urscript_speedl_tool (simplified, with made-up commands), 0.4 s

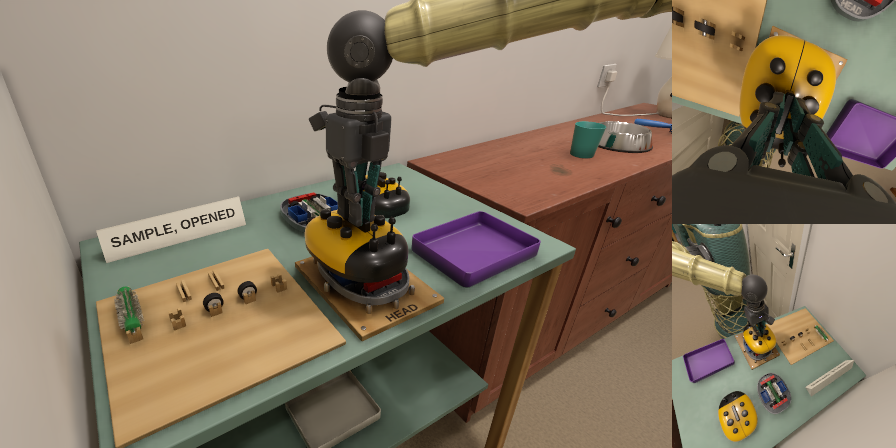R 29 291 564, -1 100 0, 82 1 57, 11. Camera 1244, 0 49 87, 100 1 0

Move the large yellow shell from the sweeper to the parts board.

speedl(in_tool([-0.010, -0.205, 0.002, -0.01, 0.01, -1.11]), a=5)
rq_move(255)
